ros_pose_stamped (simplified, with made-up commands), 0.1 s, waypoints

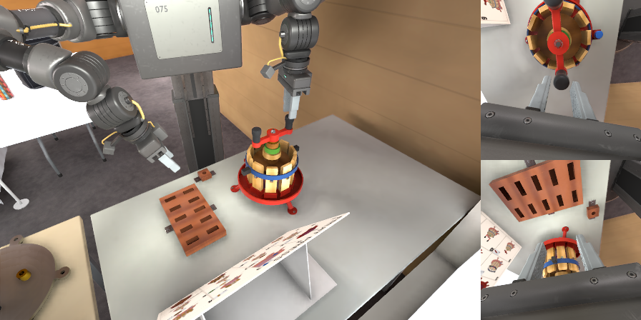R 459 -115 222, -11 41 -91, -97 -26 0, 50. L 417 242 294, 0 -1 -100, -100 0 0, 33. Base. Camera 1011 -44 669, -74 16 -65, 24 97 -3
right_pose: {position: {x: 0.4590, y: -0.1150, z: 0.2224}, orientation: {x: -0.775, y: 0.594, z: 0.173, w: 0.132}}
right_gripper: {position: 0.0502}
left_pose: {position: {x: 0.4166, y: 0.2417, z: 0.2945}, orientation: {x: 0.706, y: -0.708, z: 0.004, w: 0.001}}
left_gripper: {position: 0.0328}
base: {forward: 0.0000, left: 0.0000, turn_left: 0.000}

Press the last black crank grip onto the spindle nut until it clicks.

right_pose: {position: {x: 0.4580, y: -0.1123, z: 0.2233}, orientation: {x: -0.779, y: 0.588, z: 0.173, w: 0.131}}
left_pose: {position: {x: 0.4164, y: 0.2439, z: 0.2943}, orientation: {x: 0.706, y: -0.708, z: 0.003, w: 0.001}}
left_gripper: {position: 0.0004}
base: {forward: -0.0004, left: 0.0000, turn_left: -0.001}
